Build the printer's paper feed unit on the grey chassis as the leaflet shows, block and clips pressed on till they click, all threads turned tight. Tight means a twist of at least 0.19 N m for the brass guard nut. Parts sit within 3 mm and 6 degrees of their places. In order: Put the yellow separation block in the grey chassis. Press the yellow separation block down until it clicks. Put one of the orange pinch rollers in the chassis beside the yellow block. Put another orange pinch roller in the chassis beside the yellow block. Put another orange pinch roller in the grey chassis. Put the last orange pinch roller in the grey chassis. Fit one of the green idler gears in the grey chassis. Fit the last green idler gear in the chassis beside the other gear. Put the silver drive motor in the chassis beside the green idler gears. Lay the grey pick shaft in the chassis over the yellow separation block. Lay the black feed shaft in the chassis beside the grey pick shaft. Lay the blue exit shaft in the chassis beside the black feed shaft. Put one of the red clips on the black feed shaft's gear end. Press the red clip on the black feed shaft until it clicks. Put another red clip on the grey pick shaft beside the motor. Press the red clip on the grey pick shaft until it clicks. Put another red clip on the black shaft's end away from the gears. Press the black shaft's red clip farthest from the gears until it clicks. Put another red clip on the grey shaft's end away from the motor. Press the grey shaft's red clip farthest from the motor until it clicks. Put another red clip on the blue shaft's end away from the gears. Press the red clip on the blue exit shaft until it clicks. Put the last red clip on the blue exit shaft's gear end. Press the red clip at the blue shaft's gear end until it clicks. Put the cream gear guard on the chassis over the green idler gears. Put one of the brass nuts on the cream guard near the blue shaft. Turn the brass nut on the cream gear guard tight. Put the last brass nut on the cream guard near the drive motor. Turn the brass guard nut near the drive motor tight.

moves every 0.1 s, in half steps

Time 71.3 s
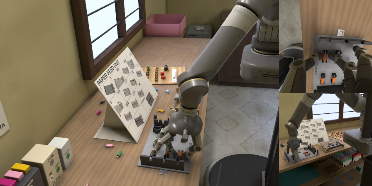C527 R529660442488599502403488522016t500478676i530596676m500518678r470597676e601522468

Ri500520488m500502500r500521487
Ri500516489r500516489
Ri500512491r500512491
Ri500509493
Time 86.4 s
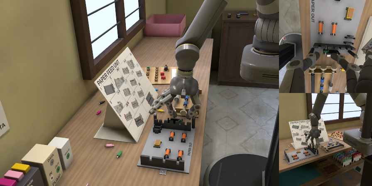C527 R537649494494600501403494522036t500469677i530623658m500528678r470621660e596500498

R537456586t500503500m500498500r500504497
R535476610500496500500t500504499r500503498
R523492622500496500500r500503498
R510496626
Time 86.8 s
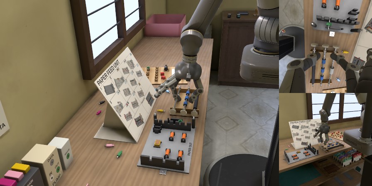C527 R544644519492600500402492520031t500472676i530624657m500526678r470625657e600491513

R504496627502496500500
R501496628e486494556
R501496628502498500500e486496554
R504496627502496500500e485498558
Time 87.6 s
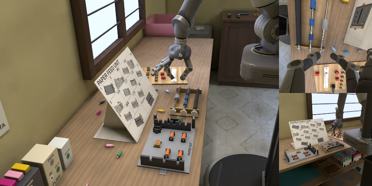C527 R542643572492600501401492515030t500472676i530624657m500526678r470624658e592491541

R458504620502496502500
R456504618
R456502618502498500500
R456502618502498502500
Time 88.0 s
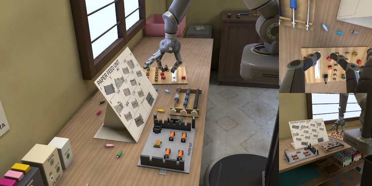C527 R532644599491600501401491512030t500472676i530624657m500526678r470624658e583498554

R456504618502498502500
R456504620502498502500
R452504617502498502500
R447504614502498502500
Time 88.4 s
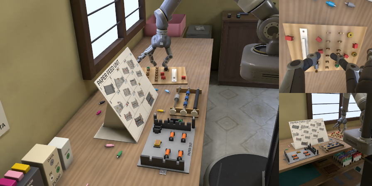C527 R520645629491600501401491510030t500472676i530624657m500526678r470624658e575509569

R439506611502498502500
R432508608502498502500e463580558
R440514587502498502500e469578549
R459522556502498502500e479560537
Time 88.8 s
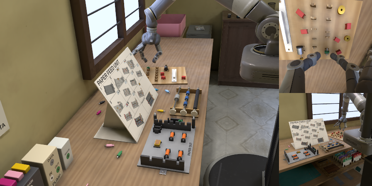C527 R508647649491600500401491509030t500472676i530624657m500526678r470624658e567527582

R479520527
R490508508
hold
hold
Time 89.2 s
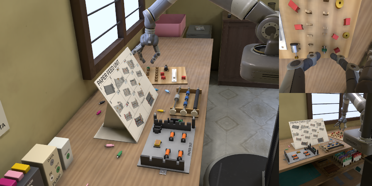C527 R505649653490599501401490508030t500472676i530624657m500526678r470624658e566531585

hold
R500512500499494496500t500501500m500499500
R498524500500490490500
R496536499500490490500
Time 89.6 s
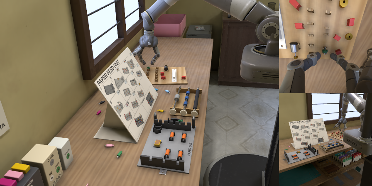C527 R505653653494600500400494504029t500473676i530624657m500525678r470624658e564534585

R496538497499490492500
R500532500501494494500
R500522500500498498500
R500510500
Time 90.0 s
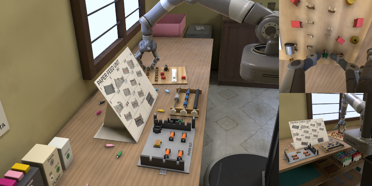C527 R505659652498600500400498500028t500473676i530624657m500525678r470624658e562541587

hold
hold
R500500500
Rt500504500m500495500
Rt500505500m500494500
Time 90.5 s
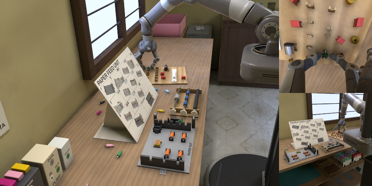C527 R505659652498600500400498500025t500474676i530624657m500523678r470624658e562541587

Rt500505500
Rt500505500m500494500
Rt500505500m500494500
Rt500505500m500494500
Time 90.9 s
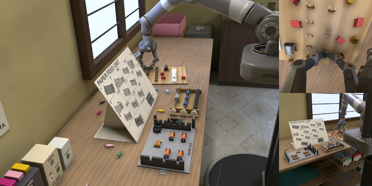C527 R505659652498600500400498500015t500479676i530624657m500518679r470624658e562541587

Rt500502499m500496498
Rt500505498i500496504m500491496r500499501
Rt500508496i500493506m500485493r500494505
Rt500510496i500493506r500490508
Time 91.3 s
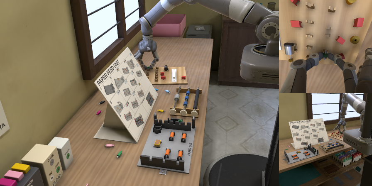C527 R505659652498600500400498500013t500480676i530620661m500516678r470621661e562541587

R500498500t500510496i500492506m500485494
R500492500i500492506r500492506
R500482500i500492506r500492505
R500466500i500492505r500492505
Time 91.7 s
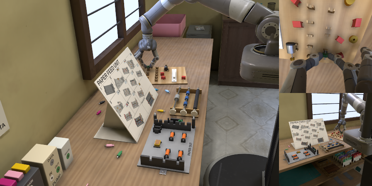C527 R505657652498600500400498500013t500480676i530612667m500516678r470612668e562540587

R500456500i500492505r500492505
R500470498i500492505r500492505
R500490498i500492505r500493504
Ri500492504
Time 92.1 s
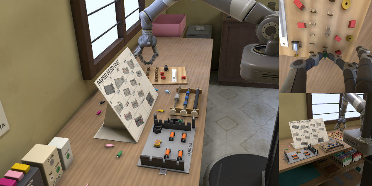C527 R505651652498600500400498500013t500480675i530602673m500516678r470601674e563536585

hold
Ri500505497r500505497
Ri500507496r500507496
hold
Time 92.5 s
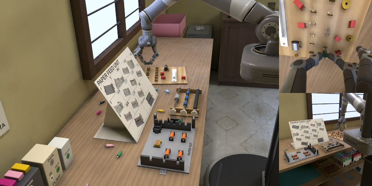C527 R505651652498600500400498500013t500480675i530604672m500516678r470605672e563536585

Ri500506496r500506496
Ri500506496r500506496
Ri500506496r500506496
Ri500506496r500506496
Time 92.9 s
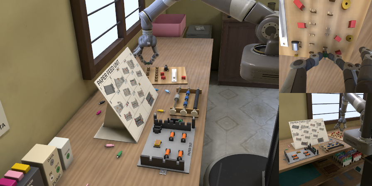C527 R505651652498600500400498500013t500480675i530609668m500516678r470611668e563536585

Ri500506496r500506496
hold
hold
R516484477500488500500
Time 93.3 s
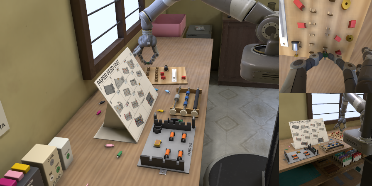C527 R506651652498600500400498498013t500480675i530615665m500516678r470616664e563536585

R534468447500476500500
R548452423502468502500
R557448407500460500500
R558458395498450500500e551408444
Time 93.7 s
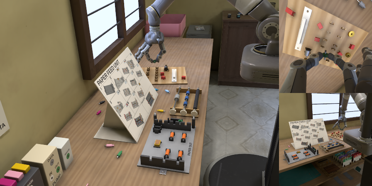C527 R515642636496600500403497475013t500480675i530615664m500516678r470616664e572517576

R551472387498446500500e550422446
R544484382498442500500
R540492377498440500500
R538494377498440500500
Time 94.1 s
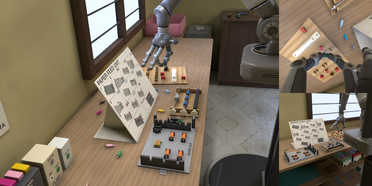C527 R526638607496600497427495432013t500480675i530615664m500516678r470616664e583501566

R536496377498440498500
R536496377498440498500
R536496377498438500500
R534496376496438499500
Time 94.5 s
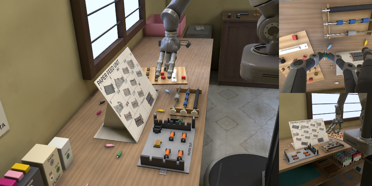C527 R535637579498600496467495406013t500480675i530615664m500516678r470616664e593493557

R529496375496438499500
R514500375496436499500
R500504374498432500500
R490506372496430497500e486504465
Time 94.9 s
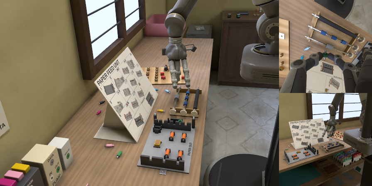C527 R537637554500600494512494401013t500480675i530615664m500516678r470616664e597489550

R489506372496430497500e478508466
R487506372496430499500
R486504374496430499500
R484508373498432498500
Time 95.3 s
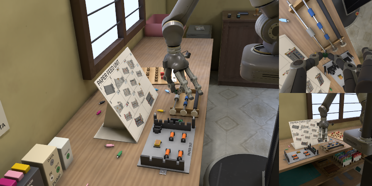C527 R535638525505600494562492422013t500480675i530615664m500516678r470616664e591492543

R476514374498432498500
R462528381496434499500
R453540398496440499500
R462544430498458500500
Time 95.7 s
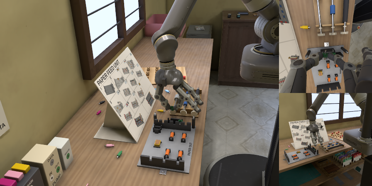C527 R526646497510599497594489466013t500480675i530615664m500516678r470616664e577501535

R476540461500478500500
R491522484500492502500e482518485
R496506497498498502500e499502494
hold
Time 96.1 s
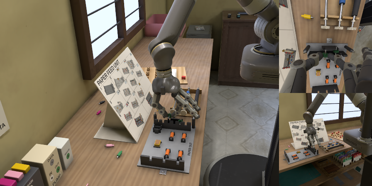C527 R524650494510599497596489473013t500480675i530615664m500516678r470616664e571507531

hold
hold
hold
R500506502
R500514502
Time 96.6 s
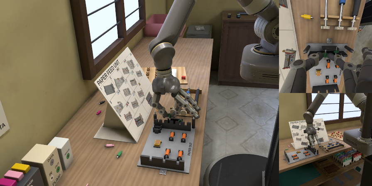C527 R524650494510599497596489473013t500480675i530615664m500516678r470616664e571507531

R500522500
R500524500
R500520500
R500514500
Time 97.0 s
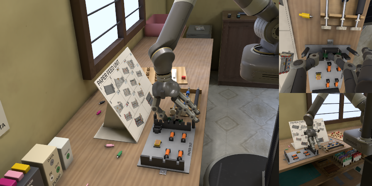C527 R524655494510599497596489473013t500480675i530615664m500516678r470616664e569510531

hold
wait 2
Rt500505498i500503498m500492497r500503498
Rt500501500i500499500m500499500r500499500
Rt500498500i500499500m500501500r500499501
